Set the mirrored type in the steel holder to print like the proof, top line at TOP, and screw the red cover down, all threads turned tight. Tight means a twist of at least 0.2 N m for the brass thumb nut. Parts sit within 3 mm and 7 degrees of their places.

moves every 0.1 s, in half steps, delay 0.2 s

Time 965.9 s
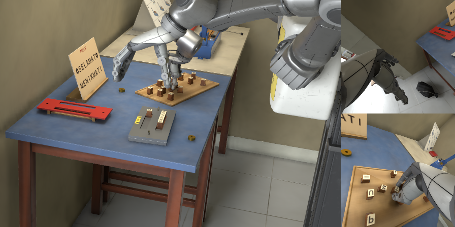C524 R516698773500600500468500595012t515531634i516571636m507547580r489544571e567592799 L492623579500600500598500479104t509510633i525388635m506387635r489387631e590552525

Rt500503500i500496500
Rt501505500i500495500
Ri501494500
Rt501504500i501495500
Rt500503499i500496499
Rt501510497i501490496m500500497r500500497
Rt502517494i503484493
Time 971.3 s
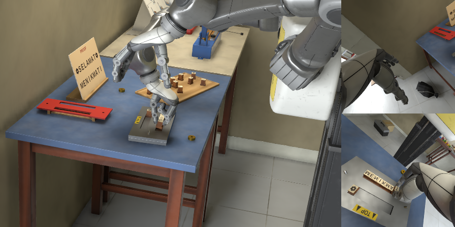C524 R506694676487599502598514486004t516536634i517564635m507549568r489547560e521617747 L492623578500600500598500479104t509510633i525388635m506387635r489387631e590552525

R495506505498500481500t501517494
R495504503497500483500t501517494
R498502502498500489500t501516494
R502500502t501516494
Rt501517494
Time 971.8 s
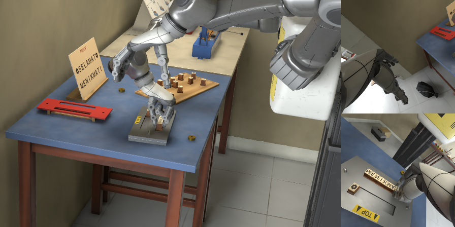C524 R506696676500600500599500486004t516537634i517564635m507549568r489547560e521622745 L492623578500600500598500480104t509510633i525388635m506387635r489387631e590552525

Rt501517495
Rt501517495
Rt501517494
Rt501517494
Rt501517494
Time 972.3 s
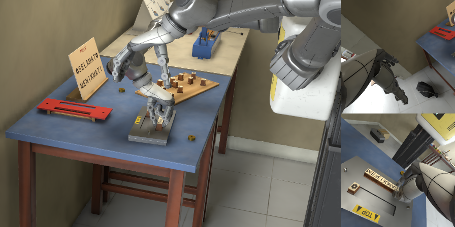C524 R506696676500600500599500486004t516537634i517564635m507549568r489547560e521622745 L492623578500600500598500480104t509510633i525388635m506387635r489387631e590552525

Rt501516494
Rt501516494
Rt501517494
Rt501517495
Rt501517495
Rt500508497i501491497
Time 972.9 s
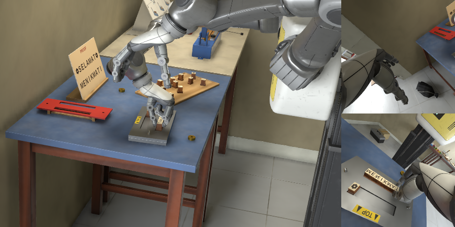C524 R506696676500600500599500486004t516537634i517564635m507549568r489547560e521622745 L492623578500600500598500480104t509510633i525388635m506387635r489387631e590552525

Rt500500499i500499500
Ri500501500
Rt500500499
Rt500499500i500501500
hold
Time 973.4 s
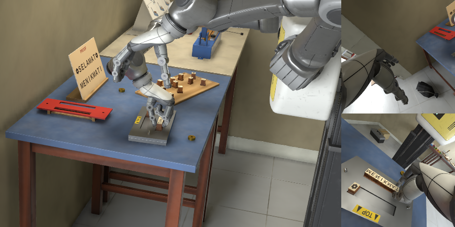C524 R506696676500600500599500486007t516535633i517566635m507549568r489547560e521622745 L492623578500600500598500479104t509510633i525388635m506387635r489387631e590552525

Rt500497501i500503500
Rt500498500
Ri500503500m500499503r500499503
Rt500499500m500499505r500497507
R502492500m500499508r500497507
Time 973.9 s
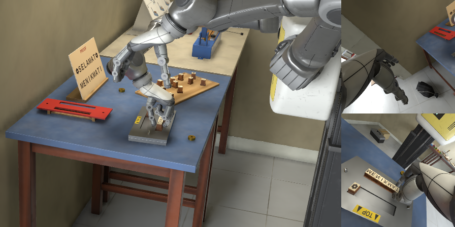C524 R506696676500600500599500486011t516532634i517569635m507548568r489547561e521622745 L492623578500600500598500479104t509510633i525388635m506387635r489387631e590552525

R502482500m500499507r500498506
R502468502i499500500m499501504r500499504
R504458503m499500502r500500503
R501462515500496500500m500500502
R497476536500488500500m500500502
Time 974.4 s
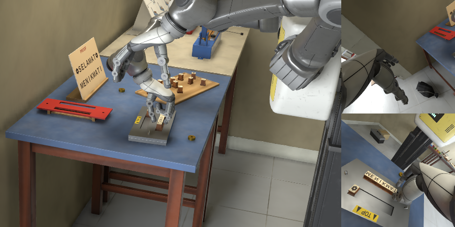C524 R506691676500600500599500486012t515531634i516570636m507547577r489543570e521619746 L492623578500600500598500480104t509510633i525388635m506387635r489387631e590552525

R495486566500476500500m500500502
R491490594500464500500m500500502
R488490618500454500500
R487492634500448500500e519462549
R485494644502444500500
